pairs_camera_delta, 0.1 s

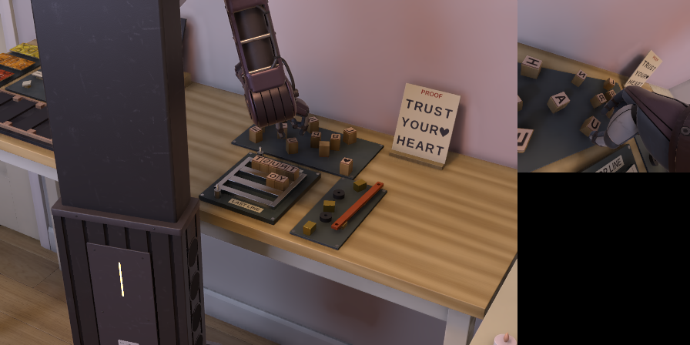R 77 -92 1984, 0 85 53, 96 -14 22, 20, tips 12 16 104, 13 62 105, 6 37 62, -8 34 55, -18 33 50. Base. Camera 1858, -1 -85 -53

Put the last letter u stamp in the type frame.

position x=+1 y=+1 z=+1 rotation rx=+0.1 ry=+1.0 rz=+0.4 grip=+1 thumb thumb_x=+0 thumb_y=+1 thumb_z=+0 index index_x=+0 index_y=+0 index_z=+0 middle middle_x=+0 middle_y=+0 middle_z=+0 ring ring_x=+0 ring_y=+0 ring_z=+0 little little_x=+0 little_y=+0 little_z=-1 | base forward=+0 left=+0 turn_left=+0.0
